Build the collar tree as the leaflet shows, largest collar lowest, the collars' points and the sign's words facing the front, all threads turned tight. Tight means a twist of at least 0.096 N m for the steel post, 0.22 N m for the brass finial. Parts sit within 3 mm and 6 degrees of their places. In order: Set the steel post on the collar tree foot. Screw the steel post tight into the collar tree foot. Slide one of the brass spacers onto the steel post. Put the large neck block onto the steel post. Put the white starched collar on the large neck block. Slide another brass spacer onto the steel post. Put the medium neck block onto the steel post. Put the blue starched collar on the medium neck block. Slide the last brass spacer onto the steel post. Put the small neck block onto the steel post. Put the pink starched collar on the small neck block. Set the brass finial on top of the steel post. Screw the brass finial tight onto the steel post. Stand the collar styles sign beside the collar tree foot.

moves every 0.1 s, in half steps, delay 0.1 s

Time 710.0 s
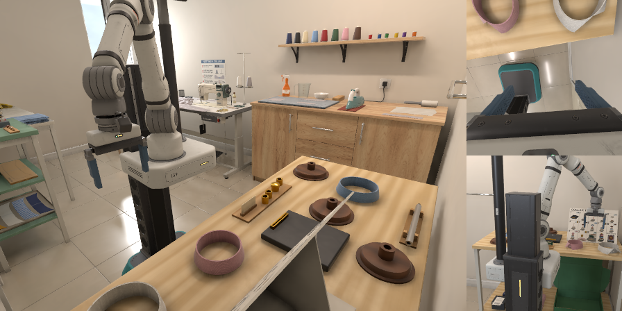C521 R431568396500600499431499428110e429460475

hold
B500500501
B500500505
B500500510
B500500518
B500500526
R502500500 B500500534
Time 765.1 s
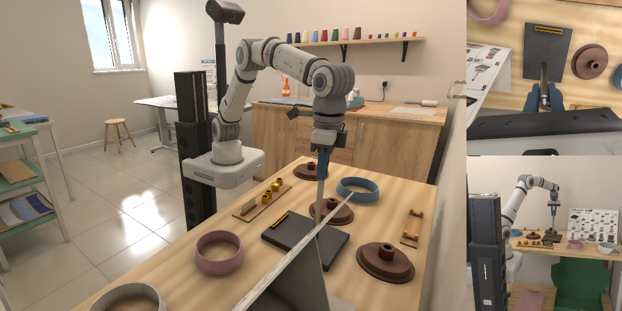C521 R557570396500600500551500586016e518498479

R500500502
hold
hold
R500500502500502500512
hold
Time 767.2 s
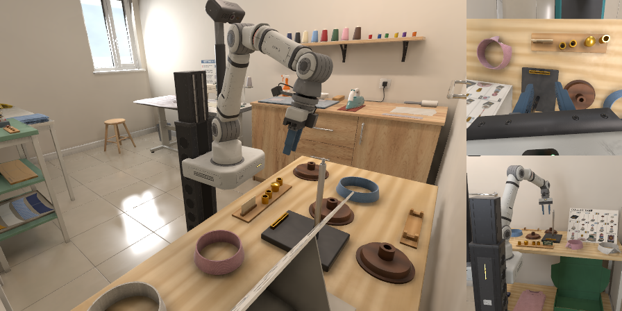C521 R541565426477597502550510586038e511484503

R500568597505464529500
R507570593505460527500
R509570591507456527500
R511572590507454527500
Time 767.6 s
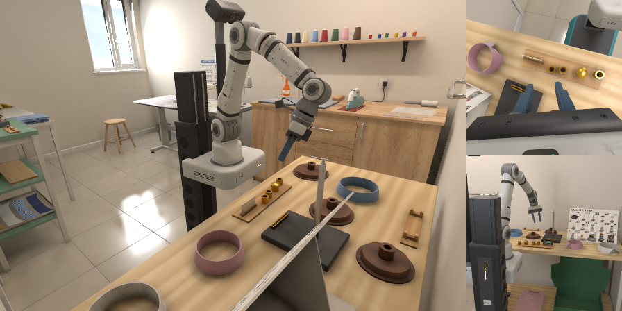C521 R540579447456590496524516596038e514481511

R513572590507452527500
R513572590509450527500
R513568586509452527500
R512564578510456525500
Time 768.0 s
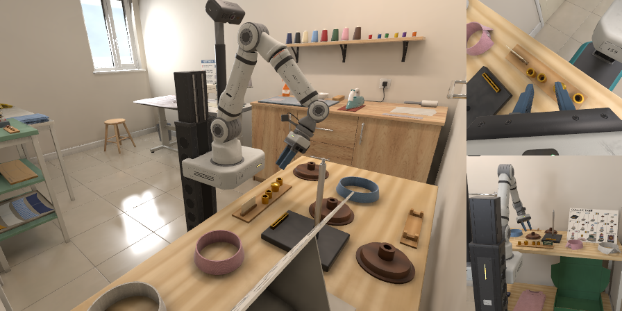C521 R542595466442580482485511598038e523483515

R510552563510464521500
R507538547507474515500
R503522526503486508500
R501508510502494502500
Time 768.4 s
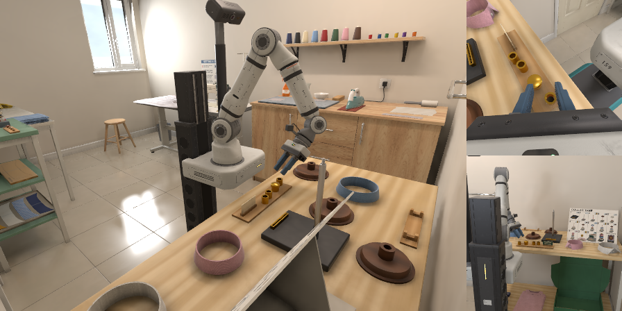C521 R545606480437571469458502591038e536487518

hold
R500500500
hold
R500508500
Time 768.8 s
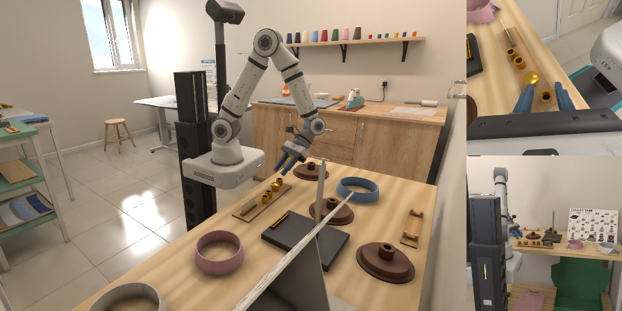C521 R545607481437571468456501590038e537488519

R498522502
R498534502502500500500
R498542502
R498540500
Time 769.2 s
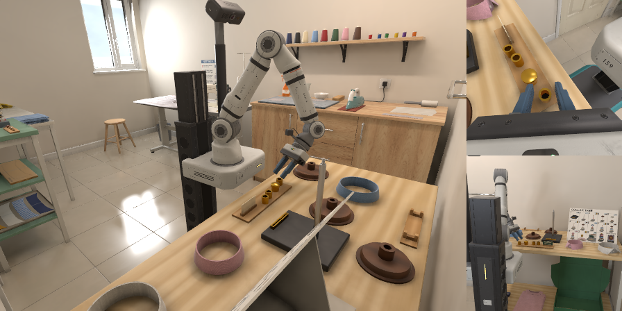C521 R545612481437571469456500590038e540490517

R500532500
R500518500
hold
hold
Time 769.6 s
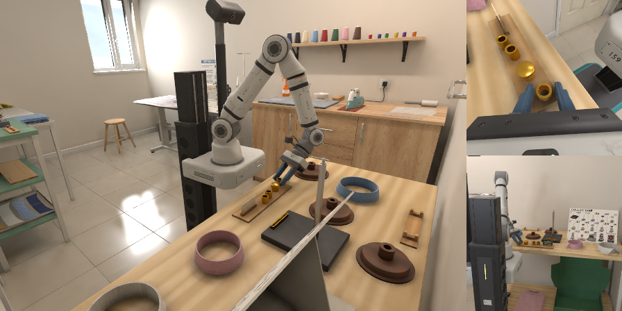C521 R544618481437571469456500590038e545494515

hold
R500500500500500500462
hold
hold
hold
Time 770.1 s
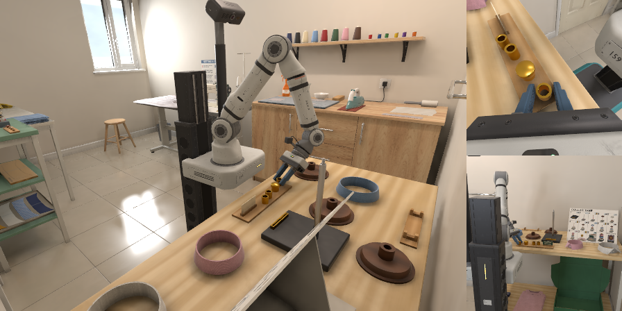C521 R544619481437571469456500590028e545494515

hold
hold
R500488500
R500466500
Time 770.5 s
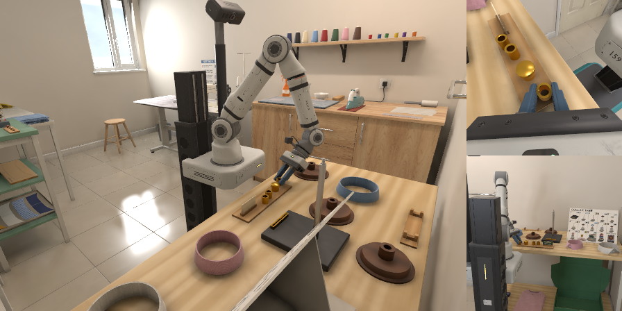C521 R544618481437571469456500590025e545494515

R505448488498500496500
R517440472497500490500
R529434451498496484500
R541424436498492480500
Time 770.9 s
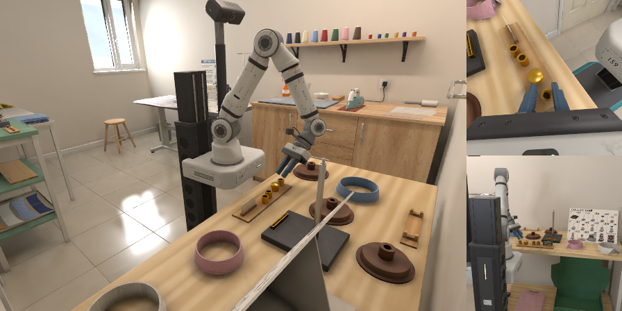C521 R547608477441574468456503590024e537488517

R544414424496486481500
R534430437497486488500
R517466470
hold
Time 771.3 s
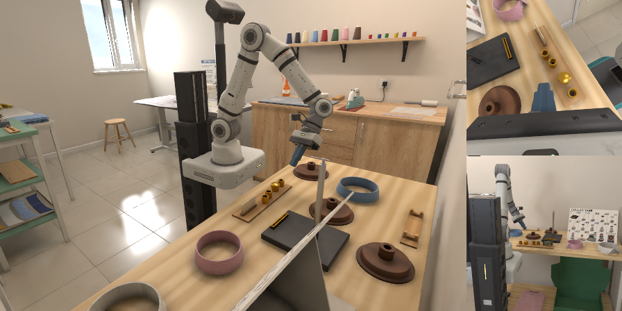C521 R554592464452580463449510586000e525483519

hold
hold
R493508511500494504538
R486516523499486506500
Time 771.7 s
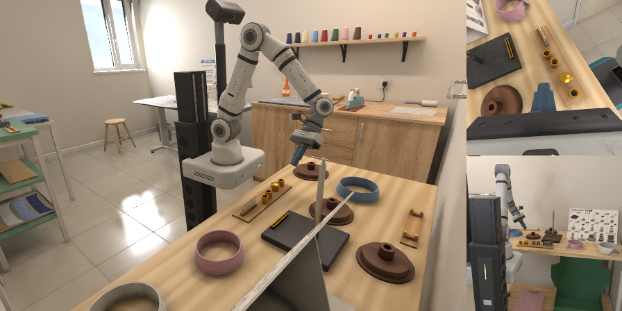C521 R555592464452579462448510585000e524482519

R478528536497472510500
R472540543495460514500
R471548545494456516500
R476548542499458514500
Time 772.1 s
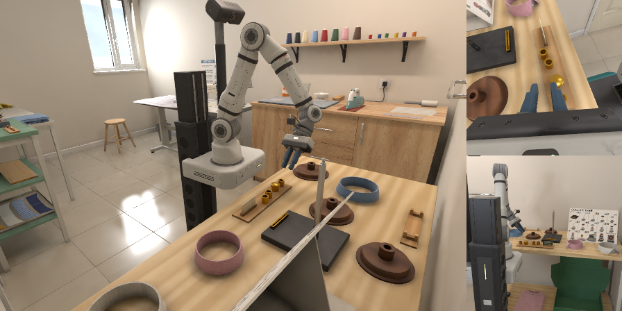C521 R550599472456574449430507571026e525482523

R483542530501470512500
R488530519503482508500
R495516508
R498504504502498502500
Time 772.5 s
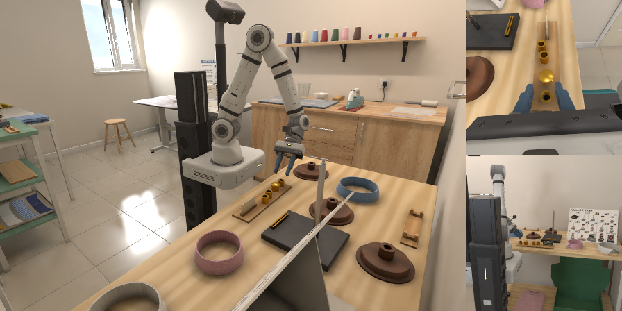C521 R546607478461571441417500556038e529483525

hold
hold
R500514498
R500530498
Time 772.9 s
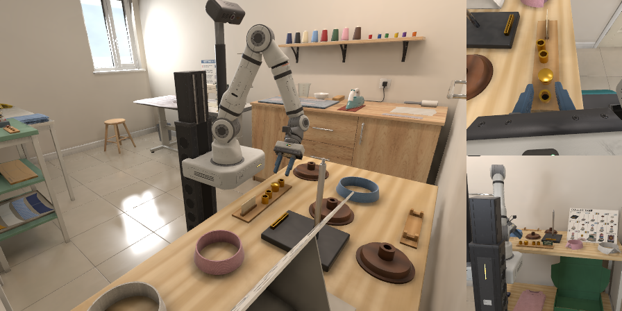C521 R546608478461571441417500555038e530484525

R500542500
R500542500
R500534500
R500524500
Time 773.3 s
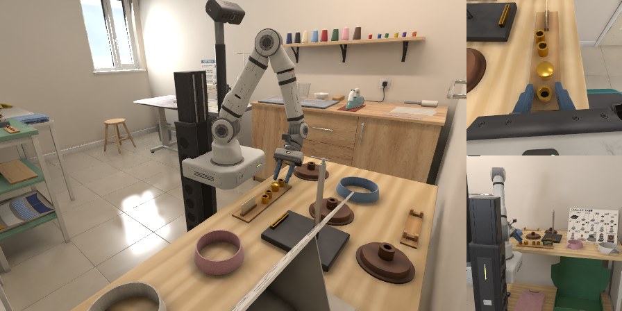C521 R546616478460571441417500556038e538488523

R500512502
hold
R500500500
hold
R500500500500500500462
hold
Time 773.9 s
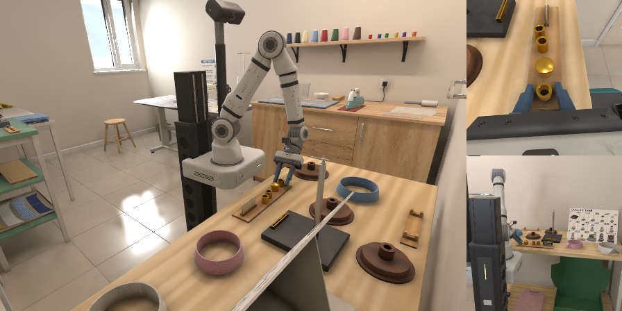C521 R546618478461571441417500556038e541490521

hold
hold
hold
hold
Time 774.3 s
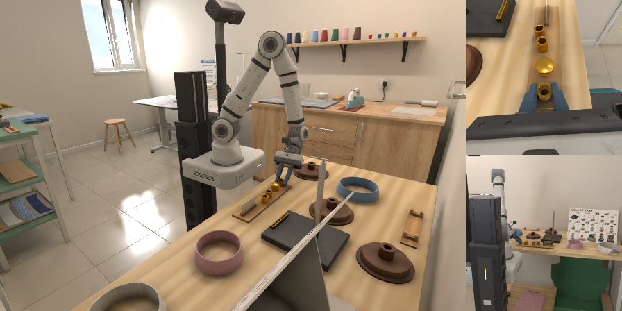C521 R546618478461571441417500555025e541490522

R498496500
R500476500
R500450498
R500420496
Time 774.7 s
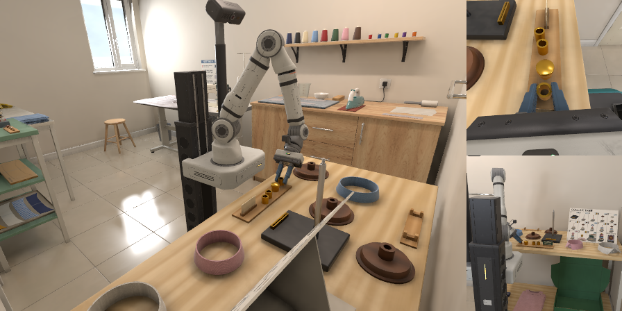C521 R546615478461571441417500555025e539488522

R501398490500498500500
R504386476500496500500
R506384458498496500500
R508392439498494502500
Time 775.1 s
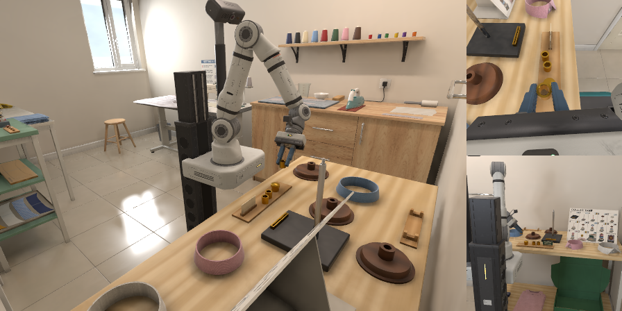C521 R547594474463571441416500554025e519479528

R510402423500494502500
R511416409500494500500
R512426399498492500500
R513436393498492500500
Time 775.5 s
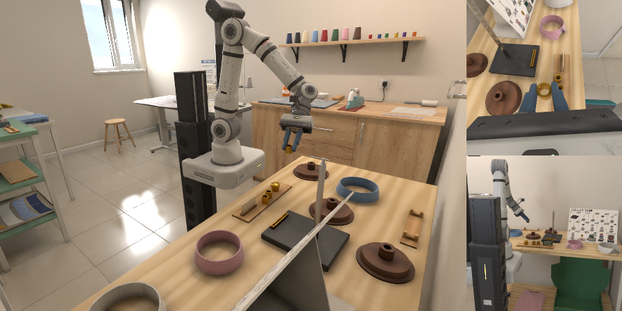C521 R549574457465572440413500550025e506477530

R513444387498492502500
R514450383498494502500
R514454383498494500500
R514456383498494500500
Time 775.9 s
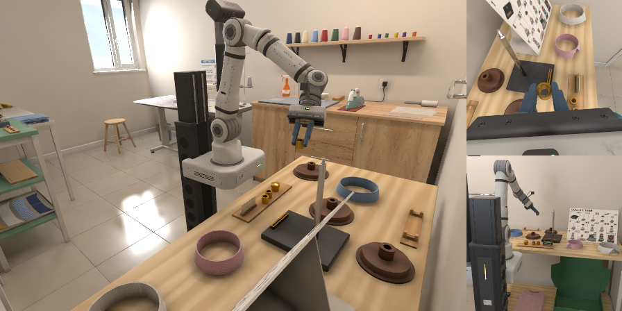C521 R552562434467571438411500546025e508477525

R514456381498494500500
R514458381498494500500
R513460387498494500500
R512470405
